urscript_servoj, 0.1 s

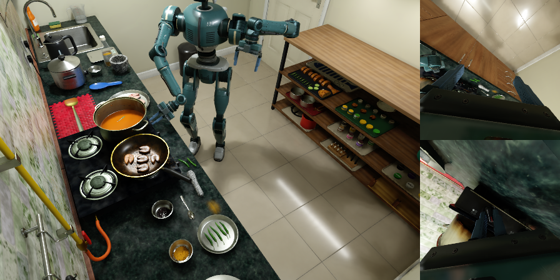R joints 81 -5 -133 54 -136 83 -99, 641 -138 918, 65 -65 -39, 26 68 -69, 15. L joints 146 77 -118 120 -75 92 -152, 386 329 1206, 30 -8 -95, 25 97 0, 110. Torso joints 466. Base. Camera 1683 493 1992, -67 -18 -72, -27 96 0
servoj([1.4181, -0.0824, -2.3161, 0.9401, -2.3755, 1.4456, -1.7307]) # right
rq_move(220) # right
servoj([2.5453, 1.3523, -2.0545, 2.1017, -1.3119, 1.5985, -2.6555]) # left
rq_move(0) # left
set_torso([0.466])
set_base([0.000, 0.000, 0.0000])

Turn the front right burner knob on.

servoj([1.4128, -0.0761, -2.3006, 0.9459, -2.3925, 1.4594, -2.0527]) # right
rq_move(230) # right
servoj([2.5464, 1.3536, -2.0541, 2.1048, -1.3124, 1.5995, -2.6538]) # left
set_base([0.000, 0.000, -0.0001])
